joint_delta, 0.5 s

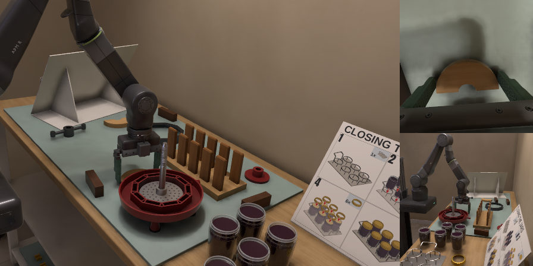R joints 9 45 99 0 36 -89, 487 -134 34, 0 0 -100, 98 -18 0, 107. Torso joints 520. Base. Camera -44 -929 600, 63 66 -40, 75 -66 10

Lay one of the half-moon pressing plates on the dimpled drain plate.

R501471498500531504490 B500500500
